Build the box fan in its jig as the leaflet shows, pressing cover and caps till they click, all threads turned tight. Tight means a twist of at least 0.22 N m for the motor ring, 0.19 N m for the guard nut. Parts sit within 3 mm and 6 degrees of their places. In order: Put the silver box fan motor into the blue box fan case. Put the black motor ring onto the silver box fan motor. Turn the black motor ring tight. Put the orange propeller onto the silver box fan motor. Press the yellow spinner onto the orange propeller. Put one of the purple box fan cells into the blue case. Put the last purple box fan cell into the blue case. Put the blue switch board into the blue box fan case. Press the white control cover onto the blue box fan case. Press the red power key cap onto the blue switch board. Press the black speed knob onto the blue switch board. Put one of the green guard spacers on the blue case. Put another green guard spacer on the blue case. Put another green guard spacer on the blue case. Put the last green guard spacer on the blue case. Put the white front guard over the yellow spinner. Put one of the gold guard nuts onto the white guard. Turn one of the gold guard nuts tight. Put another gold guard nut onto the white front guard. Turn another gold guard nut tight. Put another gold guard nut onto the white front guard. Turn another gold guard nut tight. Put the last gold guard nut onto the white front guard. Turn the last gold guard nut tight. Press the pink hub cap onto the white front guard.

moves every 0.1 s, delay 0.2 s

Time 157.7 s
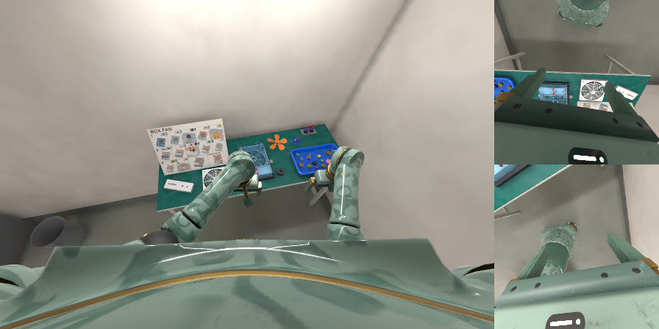C558 R577666321500600500600500502110e557613251 L496666316500600500400500498110e452609259

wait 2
R502500501500498498500
R506500502500494495500
R510500503500490493500
R514499504499486490500
R518499506499482486500
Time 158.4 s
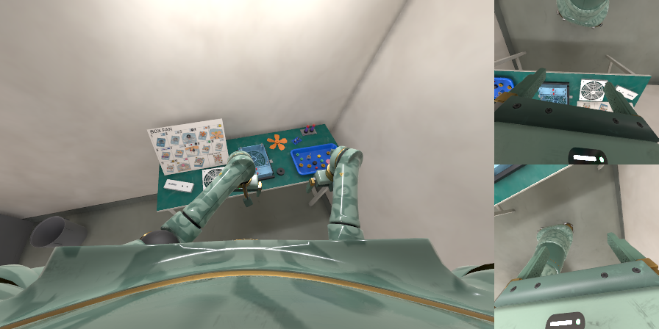C558 R579666322506600500599494510110e558613252 L496666316499600500400499498110e452609259

R521498508498478483500e516500500
R524497510497474481500e519500500
R527495512496471478500e519499500
R527492514494468475500e521498500
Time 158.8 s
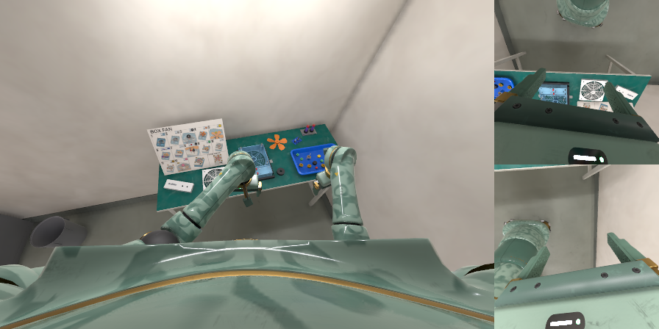C558 R588666326530595503586471542110e565613252 L496666316499600500400500498110e452609259

R528490516491464472500e523498499
R528488518489460469500e525497499
R525487519486459466500e527495498
R521486520482456462500e529494498
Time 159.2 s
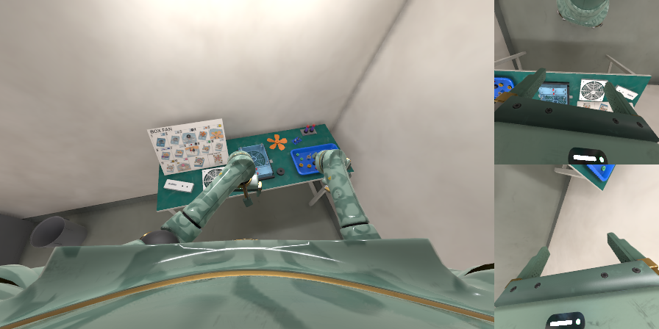C558 R600662333562577517535454582110e575612252 L496666316500600500400500498110e452609259

R516487521479454459500e530493497
R511489519476453456500e532491496
R505494515473453452500e533488496
R499502509471452449500e534486495
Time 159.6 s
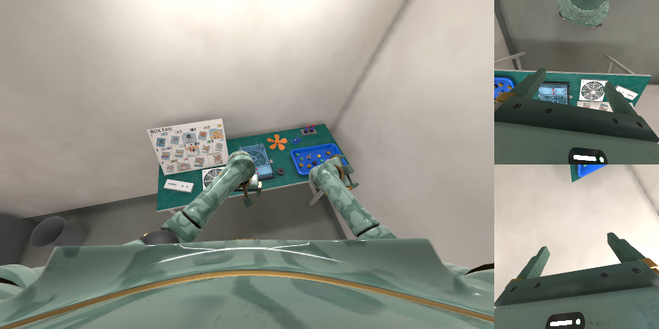C558 R608656342577542549452488587110e588608251 L496666316500600500400500498110e452609259

R491509508470449447500e535483496
R477510515477450457500e531483501
R462502527487456475500e523485508
R451490537493462491500e515487514
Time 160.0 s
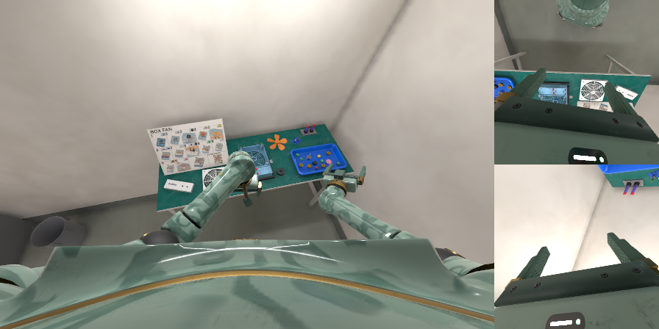C558 R603659347547520586427564524110e602602250 L496666317499600500400499498110e452609260

R444478541495464497500e512486517
R441472537496465496500e512485519
R443471527496465494500e512485519
R445471517495464491500e512483518 L500499499
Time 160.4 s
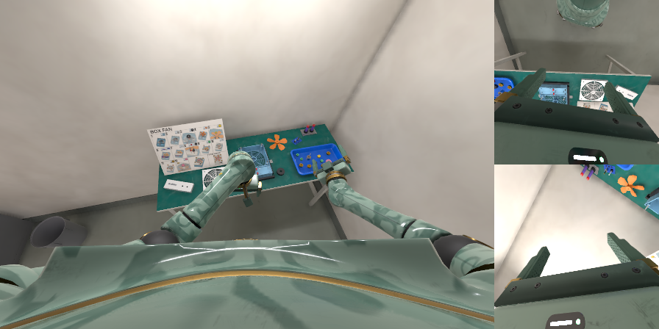C558 R581652363498526597436574479110e607596257 L496666316499600500400499498110e452609259

R450472508495464489500e512482517
R456474499496465488500e511482516
R462476491496467487500e511481514
R469478485496467484500e510481513
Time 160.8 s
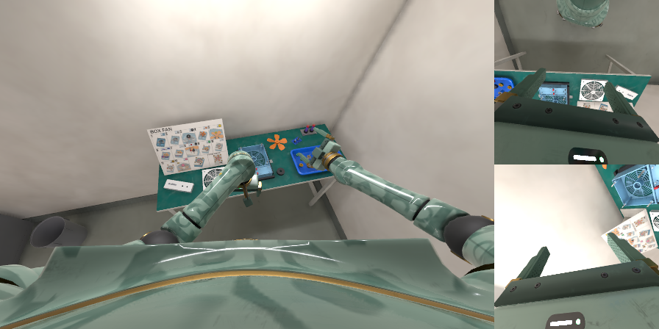C558 R559642367456536582470580448110e612588264 L496666316499600500400499498110e452609259

R476479480496467483500e510481512
R486483477496469482500e509482510
R494485476497471481500e509482509
R502486475497473481500e508482508
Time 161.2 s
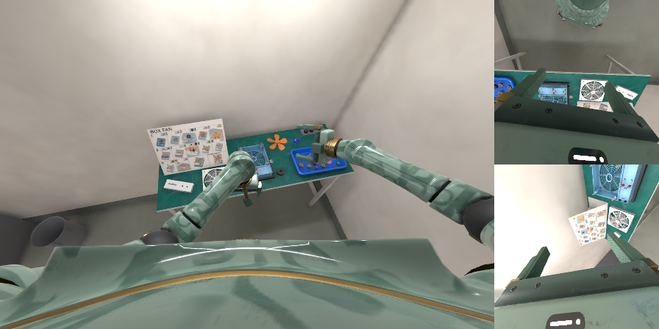C558 R551636358436556552520578440110e617580269 L496666316499600500400499498110e452609259

R510487475496475481500e508482507
R515487477497476480500e507483507
R520488478497477480500e507483506
R524487481497479481500e506484505
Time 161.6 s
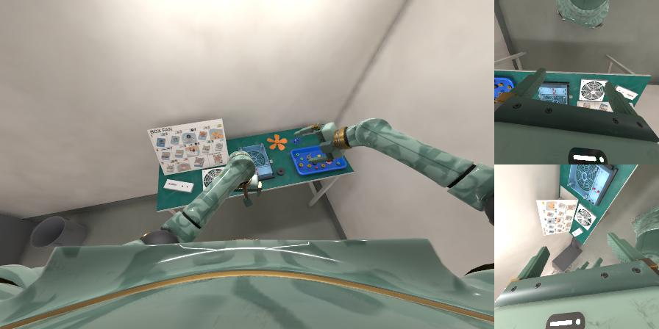C558 R555631347442577525563562453110e621572272 L496666316499600500400499498110e452609259

R527486483498481481500e505486503
R528486485498483482500e505487502
R528486488498485483500e505487503
R528485490499487484500e504488503
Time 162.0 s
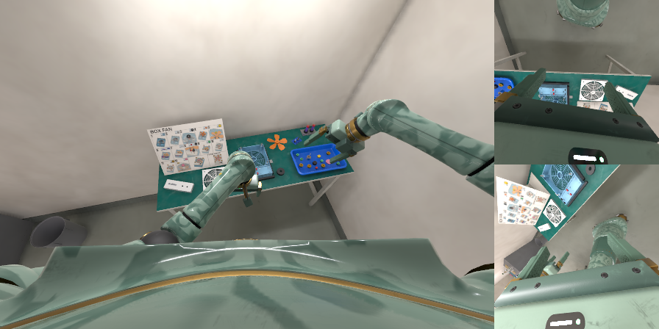C558 R568627339462592508589539474110e624566273 L496666316499600500400499498110e452609259

R526485492499488485500e503490502
R524485494499490486500e502491502
R521486496499492488500e502492502
R518487497499493490500e502493501
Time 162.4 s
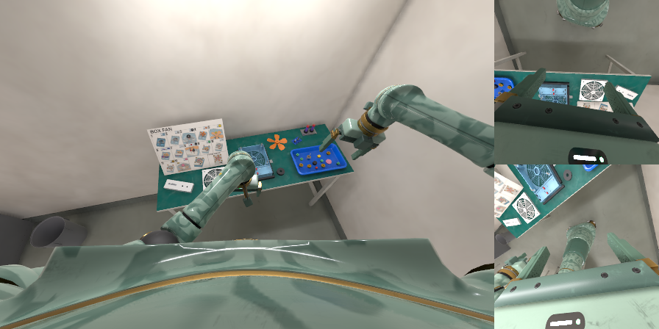C558 R580622335484599502598516491110e626561273 L496666316499600500400499498110e452609259

R515490497499494492500e501495501
R512492498500495493500e501497500
R509494499500497495500
R505496499500498497500
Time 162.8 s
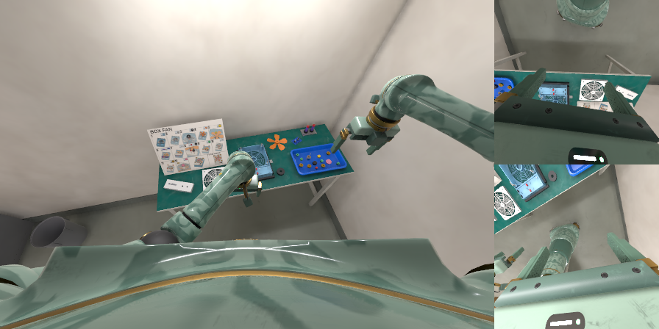C558 R587617334497600500600503500110e627559273 L496666316499600500400499498110e452609259

hold
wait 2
R500499500
hold
Le492499507
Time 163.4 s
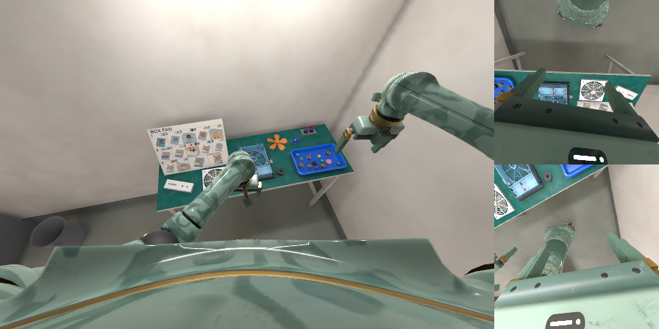C558 R589616334500600500600500502110e627558273 L496666316499600500400499498110e452609259

Le486498512
hold
hold
hold
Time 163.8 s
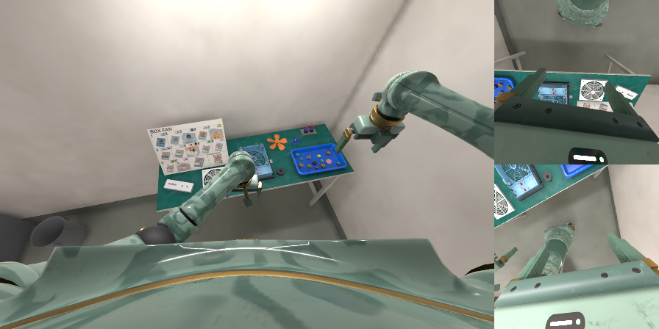C558 R589616334500600500600500502110e627558273 L496666316499600500400499498110e448608262

hold
B501499501
B504497502
B507495503
